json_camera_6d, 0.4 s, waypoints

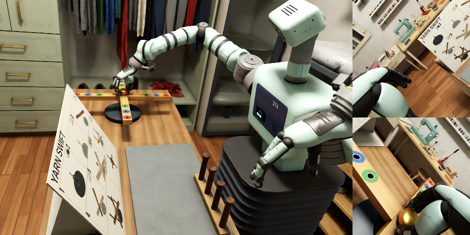R -224 -111 1158, -11 86 51, -92 11 -39, 24, tips 13 22 104, 19 58 105, 3 59 105. L 165 85 407, -13 86 50, 96 -2 27, 81, tips 13 10 103, 18 -89 104, 3 -90 105. Base. Camera 626, 13 -86 -50
{"right": {"position": [-0.224, -0.111, 1.158], "rotation": [0.386, 0.506, -0.771, -0.916, 0.108, -0.387], "gripper": 0.024, "thumb": [0.013, 0.022, 0.104], "index": [0.019, 0.058, 0.105], "middle": [0.003, 0.059, 0.105]}, "left": {"position": [0.165, 0.085, 0.407], "rotation": [-0.237, -0.514, 0.824, 0.963, -0.015, 0.268], "gripper": 0.081, "thumb": [0.013, 0.010, 0.103], "index": [0.018, -0.089, 0.104], "middle": [0.003, -0.090, 0.105]}, "base": [0.000, 0.000, 0.000]}

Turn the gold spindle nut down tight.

{"right": {"position": [-0.228, -0.111, 1.158], "rotation": [-0.445, 0.401, -0.801, -0.887, -0.319, 0.333], "gripper": 0.010, "thumb": [0.014, 0.029, 0.103], "index": [0.017, 0.052, 0.104], "middle": [0.004, 0.055, 0.105]}, "left": {"position": [0.164, 0.086, 0.407], "rotation": [-0.237, -0.514, 0.824, 0.963, -0.014, 0.268], "gripper": 0.081, "thumb": [0.013, 0.010, 0.103], "index": [0.018, -0.089, 0.104], "middle": [0.003, -0.090, 0.105]}, "base": [0.000, 0.000, 0.000]}
